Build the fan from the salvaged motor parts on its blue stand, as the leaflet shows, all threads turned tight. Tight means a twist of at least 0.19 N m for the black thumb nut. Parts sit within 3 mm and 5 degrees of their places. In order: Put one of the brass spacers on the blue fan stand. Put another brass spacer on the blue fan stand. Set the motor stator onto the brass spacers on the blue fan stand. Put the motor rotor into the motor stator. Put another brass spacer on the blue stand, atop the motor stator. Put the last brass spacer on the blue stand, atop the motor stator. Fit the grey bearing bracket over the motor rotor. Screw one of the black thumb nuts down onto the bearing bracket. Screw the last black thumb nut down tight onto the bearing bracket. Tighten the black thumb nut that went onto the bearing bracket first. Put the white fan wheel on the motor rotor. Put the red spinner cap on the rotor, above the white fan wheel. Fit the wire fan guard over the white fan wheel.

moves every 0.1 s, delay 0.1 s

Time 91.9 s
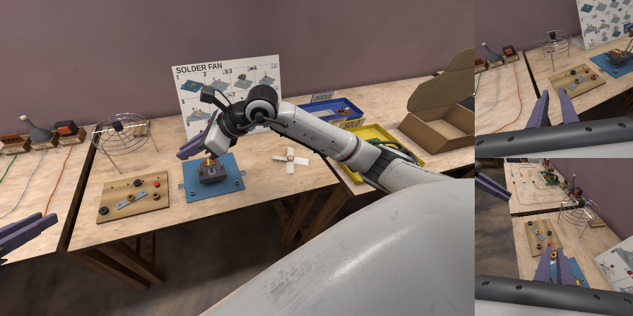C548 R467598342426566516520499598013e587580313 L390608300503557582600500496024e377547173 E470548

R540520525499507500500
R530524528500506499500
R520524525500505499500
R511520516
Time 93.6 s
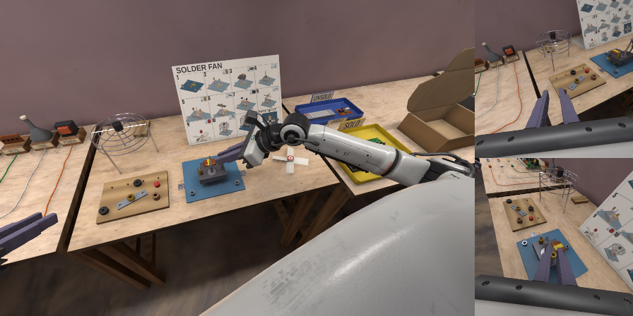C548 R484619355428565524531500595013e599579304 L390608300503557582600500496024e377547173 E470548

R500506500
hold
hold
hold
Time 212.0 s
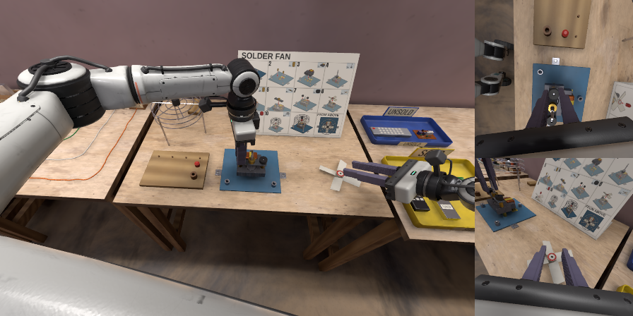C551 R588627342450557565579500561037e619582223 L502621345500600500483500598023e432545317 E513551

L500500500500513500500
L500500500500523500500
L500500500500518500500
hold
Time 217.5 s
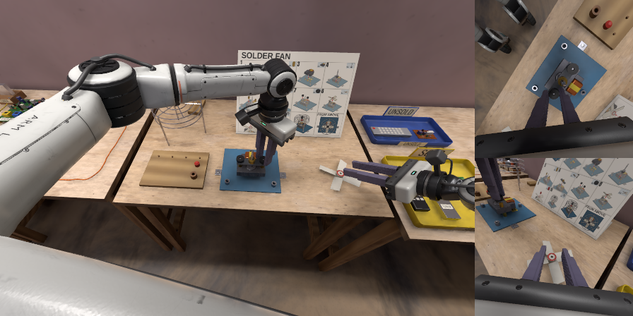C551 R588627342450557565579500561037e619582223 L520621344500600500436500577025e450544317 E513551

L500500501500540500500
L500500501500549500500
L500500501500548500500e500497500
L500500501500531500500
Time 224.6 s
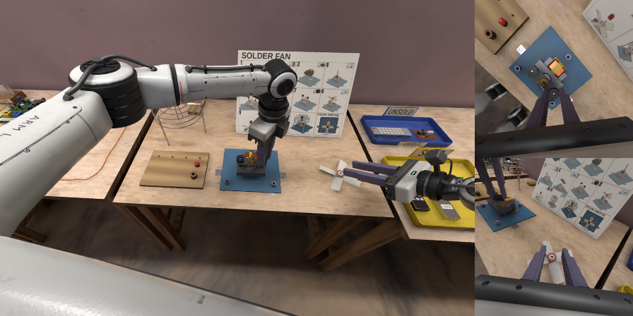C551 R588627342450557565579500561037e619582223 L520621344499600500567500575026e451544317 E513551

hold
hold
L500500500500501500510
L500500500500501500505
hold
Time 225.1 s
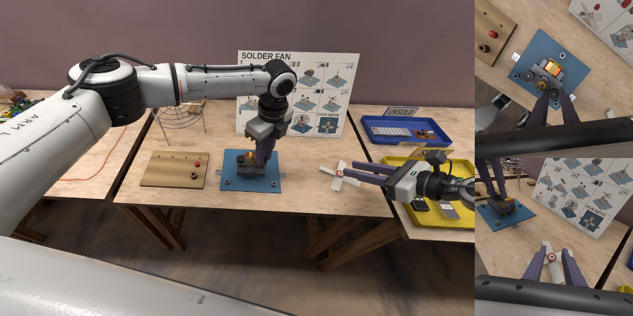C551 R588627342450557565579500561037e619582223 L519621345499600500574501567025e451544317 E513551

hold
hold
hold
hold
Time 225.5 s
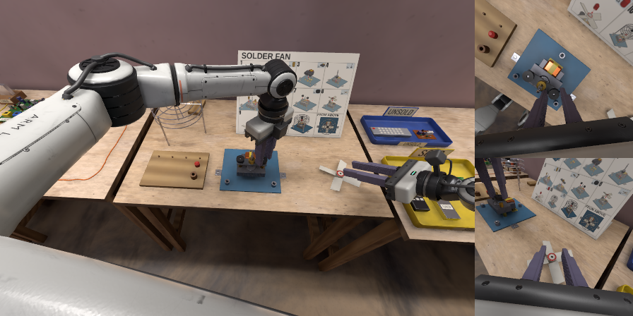C551 R588627342450557565579500561037e619582223 L519621345499600500574500567030e451544317 E513551

hold
R498506503 L500489500
R495512506 L500479500
R494516506 L497474500501502500500
R495516506500501501500 L492475501502504502497
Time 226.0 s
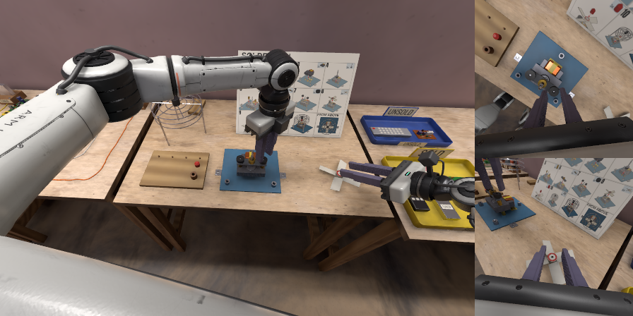C551 R587631343450556565579500561037e618583224 L519615344500600500575500567030e450542317 E513551

R496514505 L484477502504508504500
R497512503500500500481 L477481503507513505500
R499507501 L473484503508515506500e478484501
L472485503509515506500e477483500
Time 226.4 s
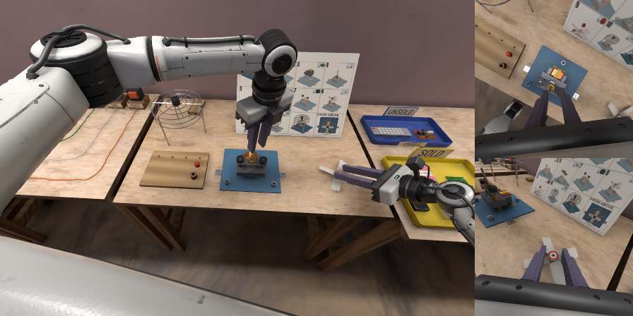C551 R585636345449556566579501561037e615586227 L512606345495599509584499555027e444536318 E513551

L472487503509515505500e474485499
L471489503509515504500
R500500500 L471492504509515504500
L472494504509515504500
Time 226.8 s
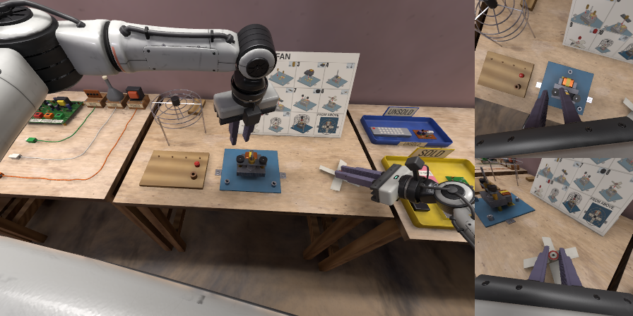C551 R585636345450556566579500561023e615587227 L499600347492596525594499534027e433529317 E513551

R500500500500500500494 L472496503510515503500
L471498504510515502500
L471503504510515502500
L472508504510515501500
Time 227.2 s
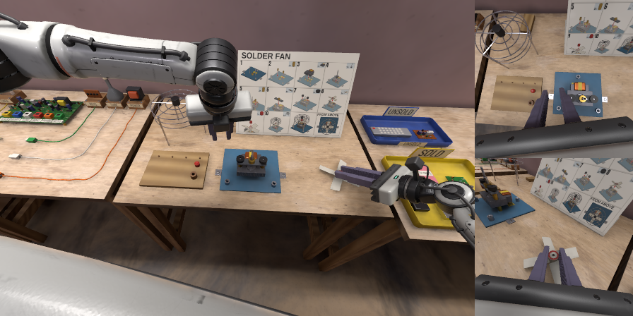C551 R585636345449556566579500561023e615587227 L486599349496591541599500511027e417528314 E513551

L475512503510514500500
L478514502510514500500
L482515502510515499500
L485515503510515498500
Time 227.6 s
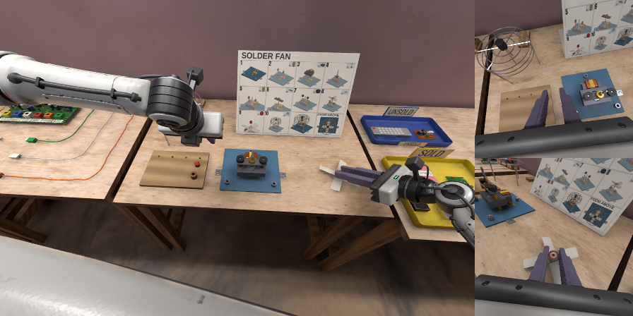C551 R585636345449556566579500561023e615587227 L475605350508582556599500486027e397533304 E513551

L486517502510515498500
L487518502509515497500
L488520501509515497500
L488521501510515496500
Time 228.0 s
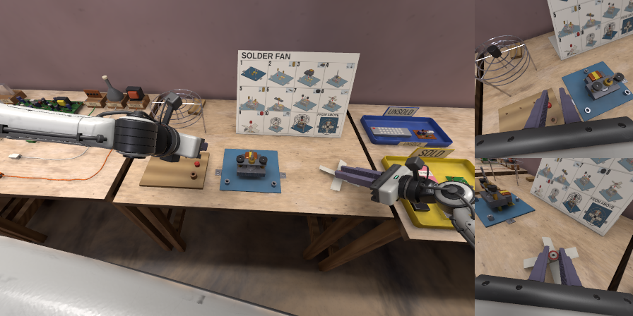C551 R585636345450556566579500561023e615587227 L469613351525573564593500464027e383539293 E513551

L488522501510515495500
L487522501509515495500
L489520500508513495500
L492517500506511496500
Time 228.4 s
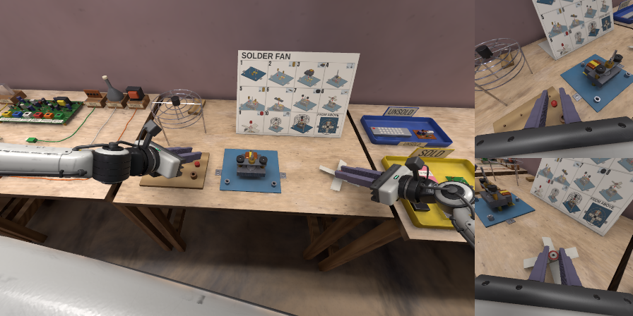C551 R585636345450556566579500561023e615587227 L464622351544562565583500444027e375544281 E513551

L495510499503507498500
L499502500501502499500
hold
L501499500
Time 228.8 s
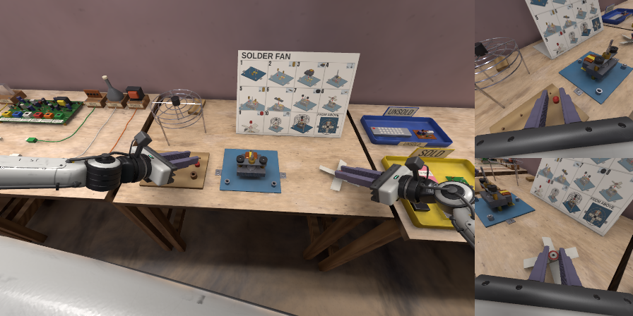C551 R585636345450556566579500561023e615587227 L463625351549559564580500440027e373545279 E513551

R500498500 L500500500
R500489500
R496480501
R481476503500496500500
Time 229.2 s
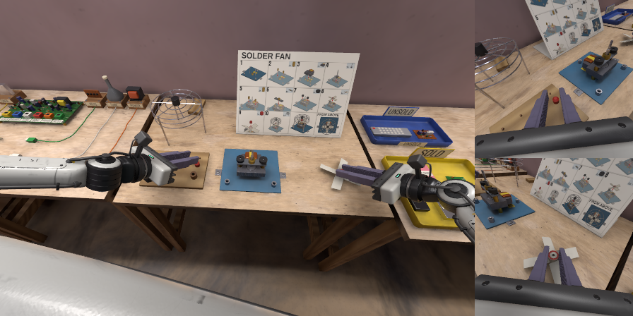C551 R584632345450556566580500561023e616585226 L463625351549559564580500440027e373545279 E513551

R465477505500492500500
R455478507500490500500
R452478508500489500500
R451478508500489501500
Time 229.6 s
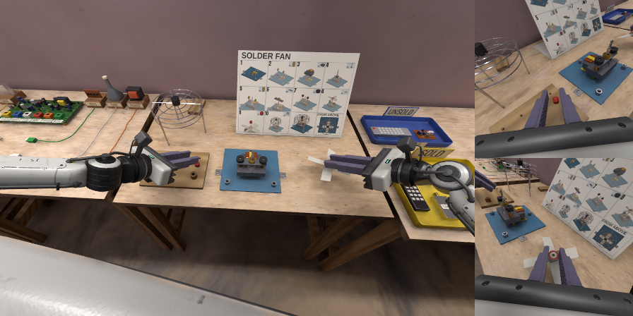C551 R569623348443556559572500569023e616584231 L463625351549559564580500440027e373545279 E513551

R451478507500490501500
R451478507500490500500
R452478507500489500500
R452478507500489500500
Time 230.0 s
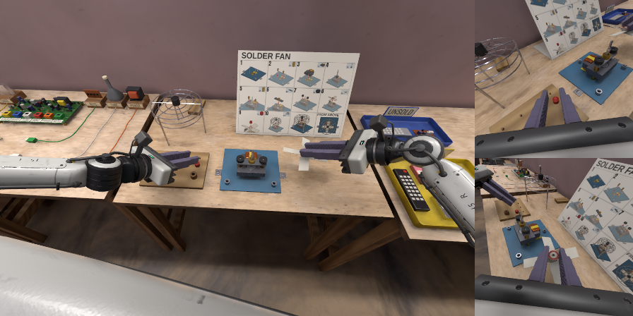C551 R545612351433556548558501581023e609583246 L463625351549559565580500440027e373545279 E513551

R452478507500490500500
R455479507500491500500
R460481506501491501500
R471487504501494501500
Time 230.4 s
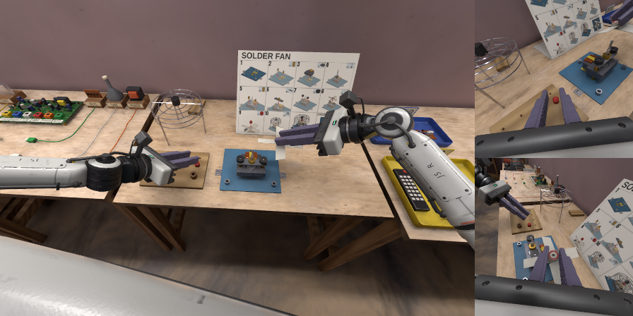C551 R526603354426556538546500589023e601580259 L463625351549559565580500440027e373545279 E513551

R483492502500496500500e489499511
R492496501
hold
hold
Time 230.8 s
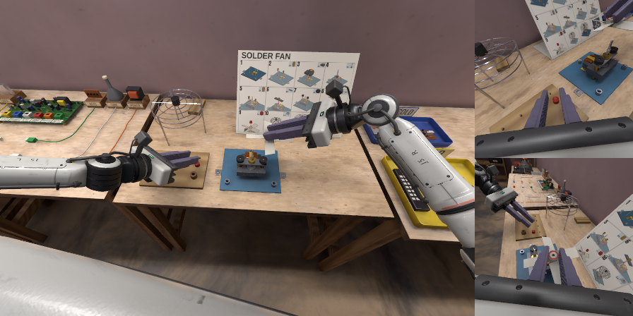C551 R521601354425556535542500591023e598580263 L463625351549559564580500440027e373545279 E513551

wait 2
R494501495
R486502489
R480503485
R479503484
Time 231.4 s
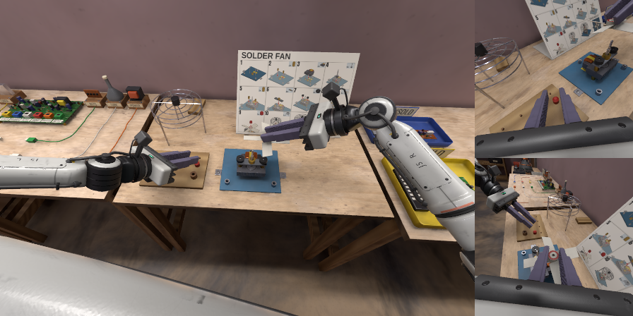C551 R518602352425556535542500591023e598581262 L463625351549559564580500440027e373545279 E513551

R481503486
R485504489
R491505493
R496506497
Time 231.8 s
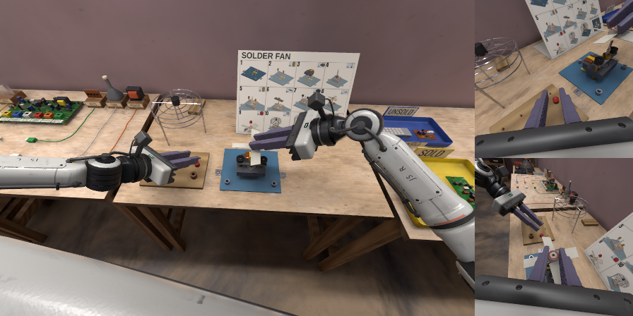C551 R510603346425556535543500590023e597584260 L463625351549559564580500440027e373545279 E513551

R499508499
R500508500
R500505500
hold
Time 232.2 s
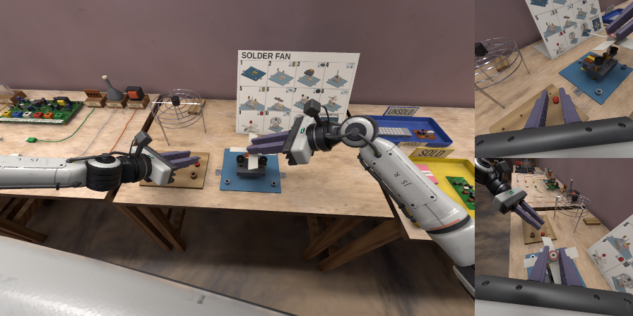C551 R509606345425556535542500591023e597585258 L463625351549559564580500440027e373545279 E513551

hold
hold
R500504500
R500509500
R500511500
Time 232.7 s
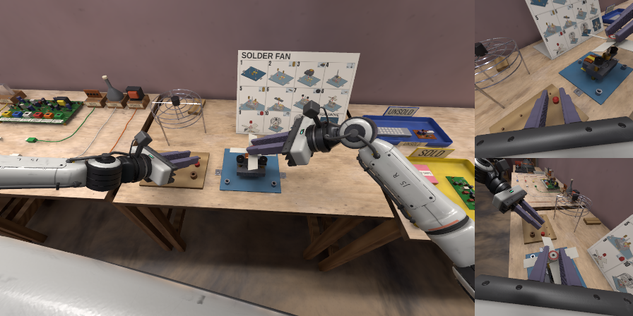C551 R509607345425556535542500591023e597585258 L463625351549559565580500440027e373545279 E513551

R500509500
R500506500
hold
hold
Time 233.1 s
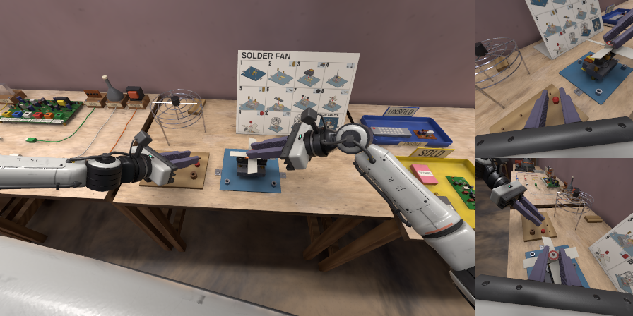C551 R509611345425555535542500591023e596587257 L463625351549559564580500440027e373545279 E513551

R500501500500500499511
hold
hold
hold
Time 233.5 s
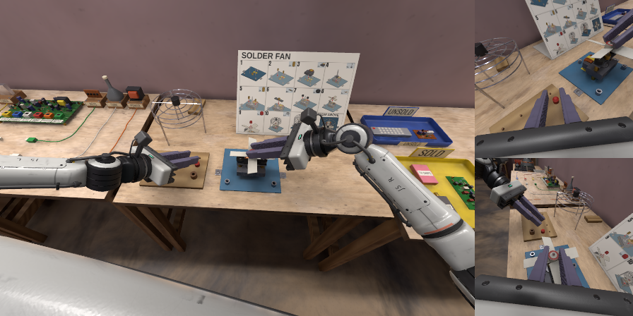C551 R509611345425556535542500591034e596586257 L463625351549559565580500440027e373545279 E513551

hold
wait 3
R505491498 L502506503
R511484494 L505513506
R519486486500502500500 L506516506501501500500
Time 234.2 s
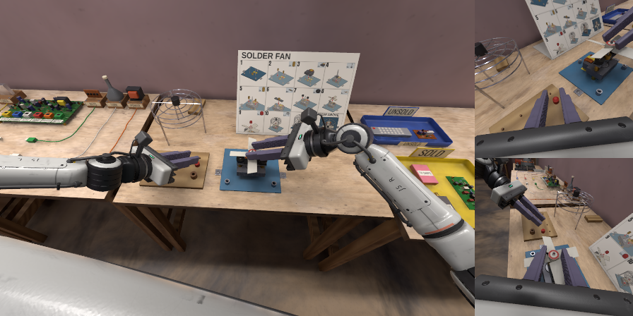C551 R510610345425556535542500591034e597586257 L463625351549559565580500440027e374545279 E513551

R524493478499504500500 L504515504
R530499470499506500500 L502514502
R533502465500508500500 L501513501500500500473
R534503463500508500500 L502507501
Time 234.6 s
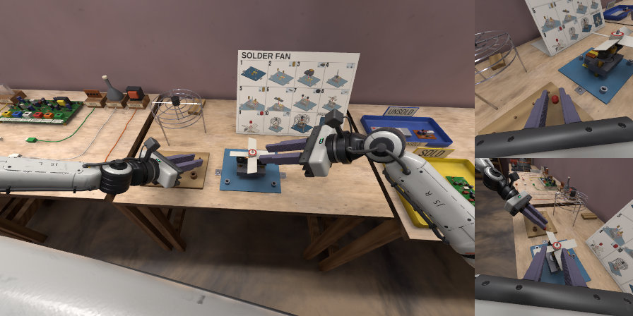C551 R520606336427557539548500588034e607585247 L465632353549558565579500439027e377549283 E513551

R534504463500508500500 L501502500
R534504464500508500500
R532504466499507499500
R524503474499505499500
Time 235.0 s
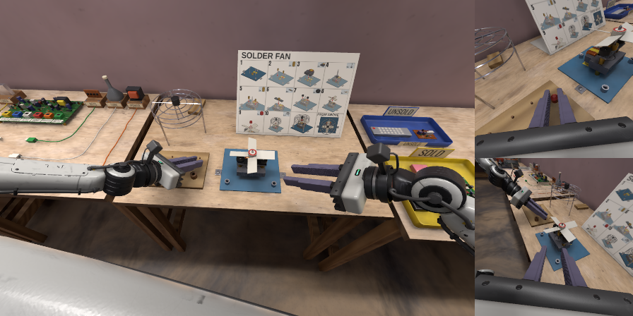C551 R537608318434557550560500580034e623577220 L466634353549558565579500439017e377551283 E513551

R515502484500503500500
R507501493
hold
hold
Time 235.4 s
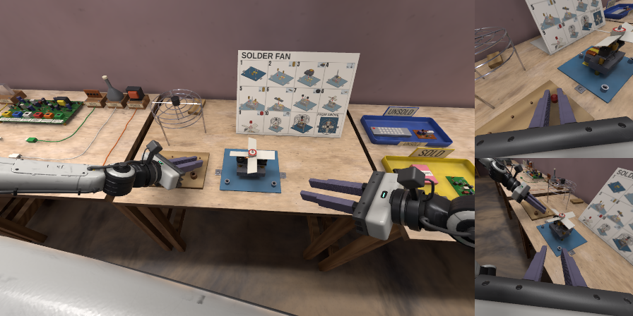C551 R543608312437557552563500577034e626572213 L466634353549558565579500439017e377551283 E513551

hold
hold
L499501501
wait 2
L499490500
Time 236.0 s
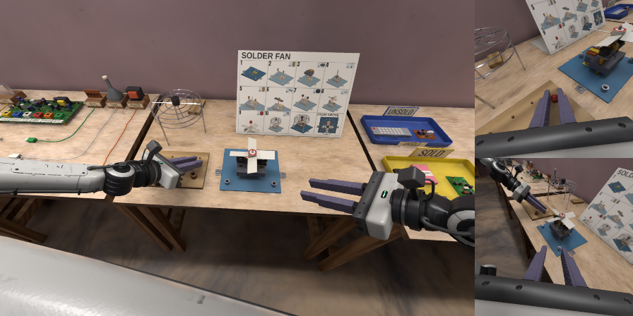C551 R543608312436557552563500578034e626573214 L465634353550558565579500439017e377551283 E513551

L501479500
L509468499500501500500e497481501
L516462498500503500500e499477504
L520457497500504500500e500477504
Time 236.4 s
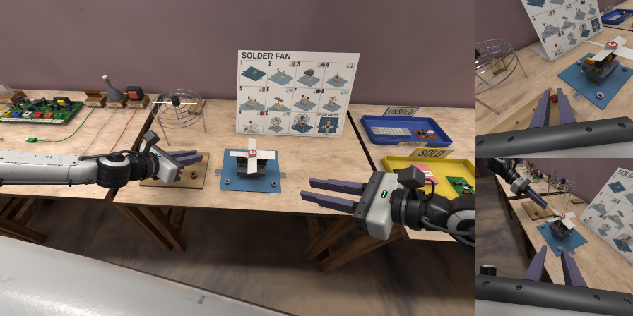C551 R543608312436557552563500578034e626573214 L468624353550558564579500438017e376546283 E513551

L523456496500504500500e501481504
L528458496500504500500
L534462495500505500500
L541474494500504500500
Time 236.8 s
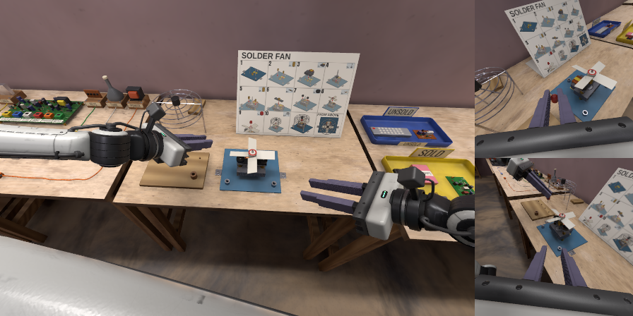C551 R543608312436557552563500578034e626573214 L481603351555558560574500433017e378535287 E513551

L547486493500504499500
L551494492500504499500
L550498492500504500500
L544500493501503500500
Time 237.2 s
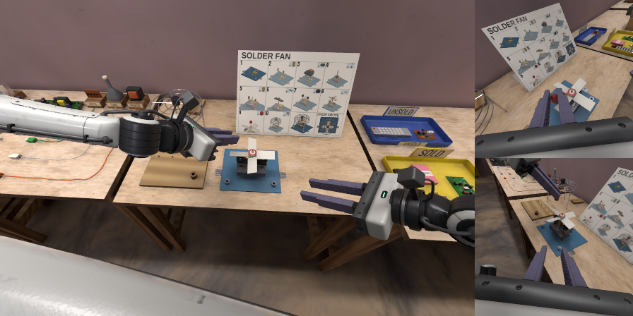C551 R543609312437557552563500578034e626573214 L499599348558558557570500429017e388534298 E513551

L535503495501503499500
L520507497500502499500
L507511498
L501508499
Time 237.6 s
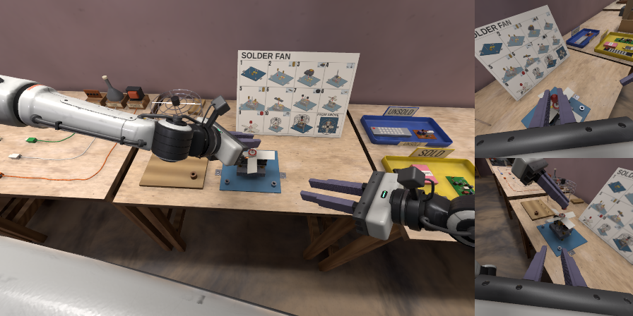C551 R543608312436557552563500578034e626573214 L512602346560558556568500427017e401537307 E513551

hold
hold
L500504500
L500509500500499501500
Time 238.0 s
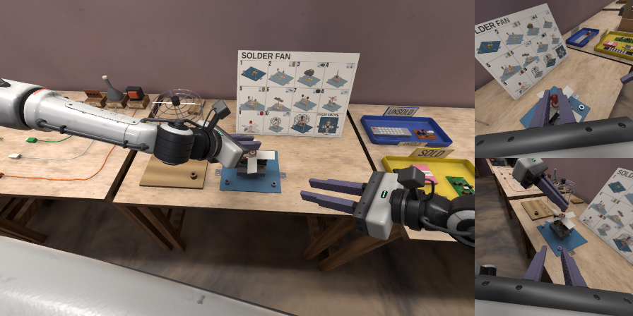C551 R543608312436557552563500578034e626573214 L512603346560558555568500427017e401538307 E513551

L500510500
L500509499
L500506499
L500502500
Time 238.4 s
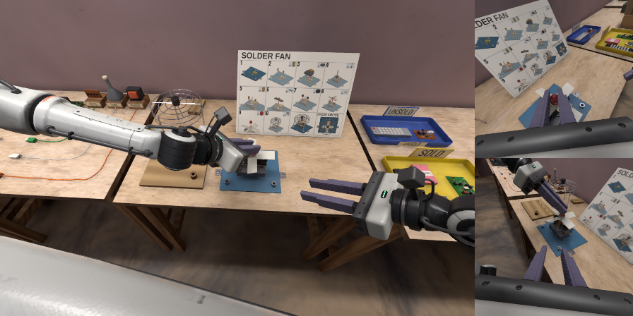C551 R543608312436557552563500578034e626573214 L512607346559558556569501427017e402541308 E513551

hold
hold
L500505500
L500509500
R500500500 L499513500
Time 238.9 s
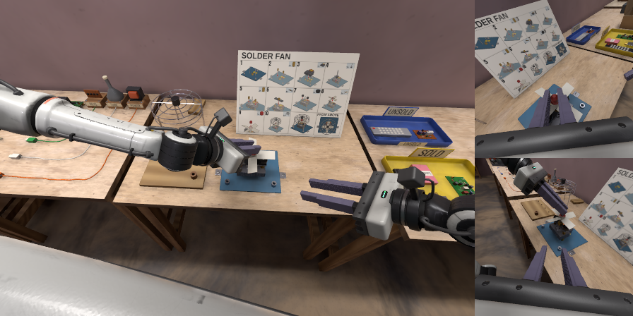C551 R543608312436557552563500578034e626573214 L512607346559557556568501427017e402541308 E513551

L499517500498500501500
hold
L498515500
L498509500
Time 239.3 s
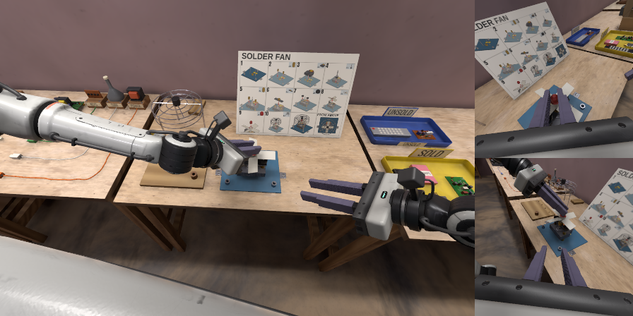C551 R543608312436557552563500578034e626573214 L513608347560556557568501427017e402543308 E513551

L498502500
L499498500
L500495500e503490502
Re498503499
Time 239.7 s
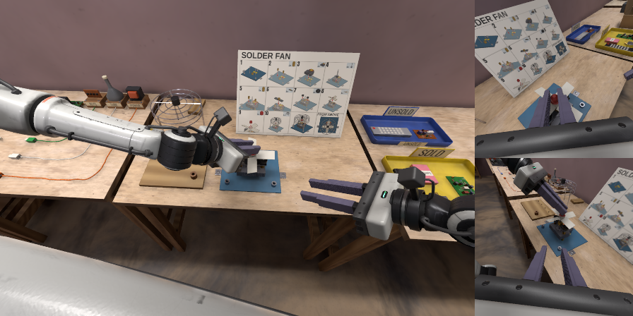C551 R543608312436557552563500578034e626573213 L512607346559559555568500427017e402540308 E513551

L500496500
hold
hold
L500501500
L500504500
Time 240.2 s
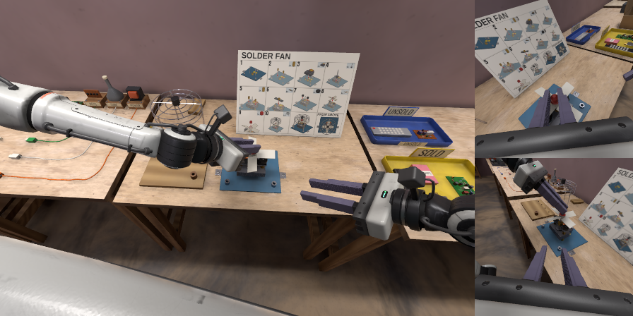C551 R543608312436557552563500578034e625573213 L512606346559559555568500427017e402539308 E513551

hold
L500501500
hold
hold
L500500500500500500511
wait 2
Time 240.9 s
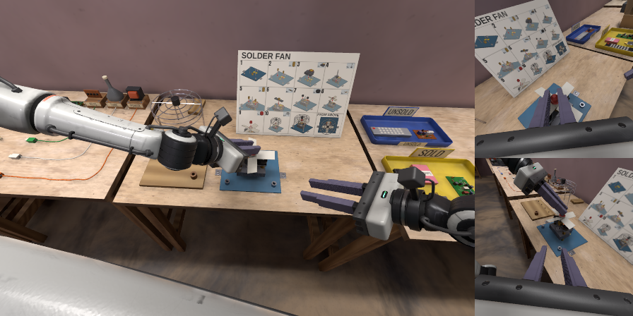C551 R543608312436557552563500578034e625573213 L512608346559559555568500427017e402540308 E513551

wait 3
L500500500
hold
hold
L496491496
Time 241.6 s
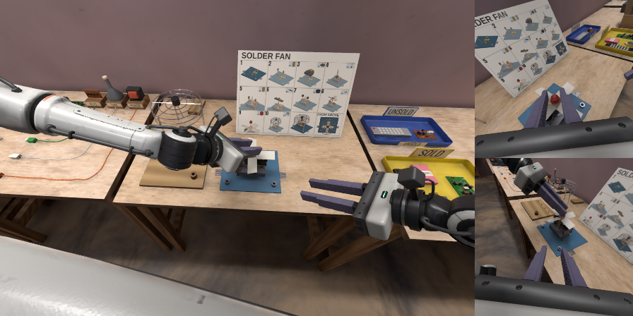C551 R543608312436557552563500578034e625573213 L512607346559559555568500427028e402540308 E513551

L490483494
L479483503500497500500
L469488517500494500512
L462492528500492499500
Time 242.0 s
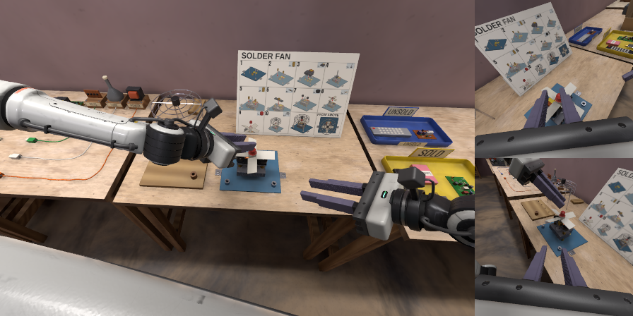C551 R543608312436557552563500578034e625573213 L503601348556559558572500430028e395535303 E513551

L458494533501491499500
L456494535501490500500
L456494535500490500500
L456494535500490500500
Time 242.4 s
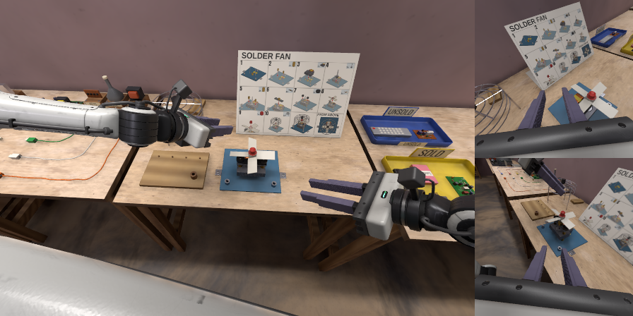C551 R543608312436557552563500578034e626573213 L487598361549558565580500439040e387534297 E513551

L456494534501491500500
L456494534501491500500
L456494535501490500500
L457494535501490499500e496494494
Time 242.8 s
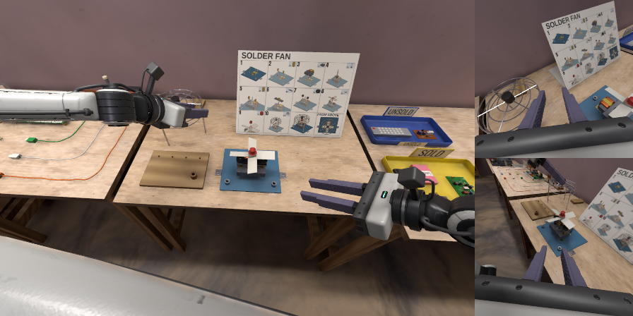C551 R543608312436557552563500578034e626573213 L465595378539557573588500453040e380532289 E513551

L457494534500490499500e495494494
L459494532500491500500e498496497
L463496528501492500500
L474497520501494500500
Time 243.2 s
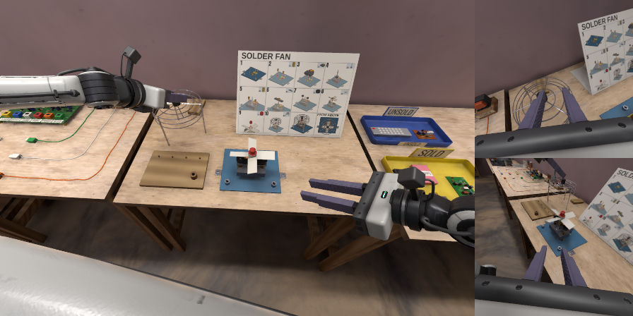C551 R543608312436557552563500578034e626573213 L449593390530556577593499464040e379530288 E513551

L485497512500496500500
L494498505
hold
hold
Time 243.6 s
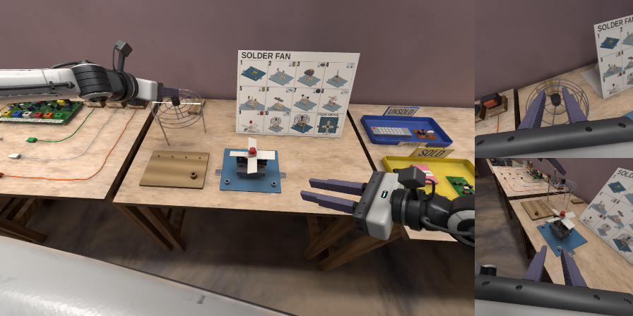C551 R543608312436557552563500578034e626573213 L443592395527556578595499468040e379530288 E513551

hold
hold
L500501499
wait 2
L501500500
hold
L501501501
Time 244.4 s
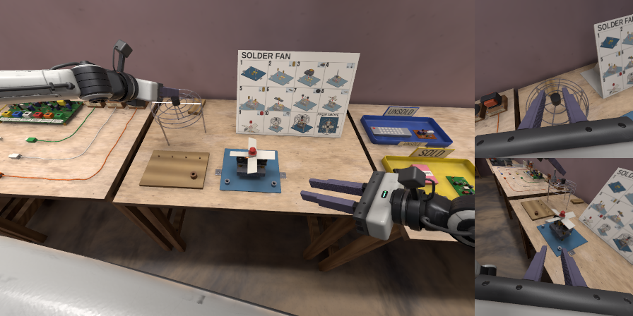C551 R543608312436557552563500578034e626573213 L443592395527556578595499468040e379530288 E513551

L502506504501500501500
L504512508
L504514509
L503514507
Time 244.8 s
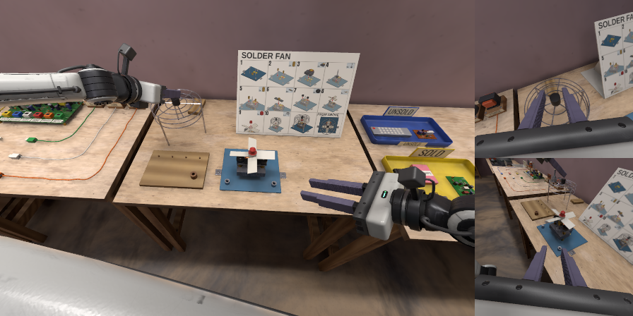C551 R543608312436557552563500578034e626573213 L444595396526556579595501468040e381531290 E513551

L501514504
L501513501
L500508500
L500503500
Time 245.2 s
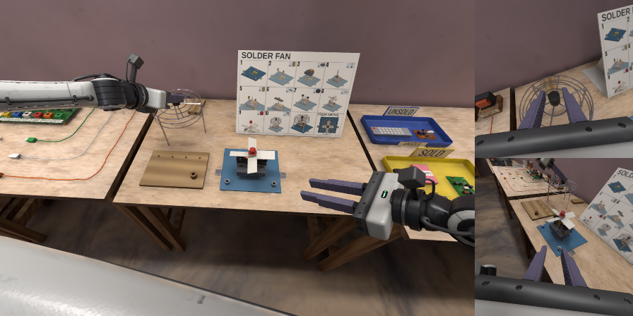C551 R543608312436557552563500578034e626573213 L445601398526556579595501468040e383534293 E513551

hold
L500500500500500500475
hold
hold
hold
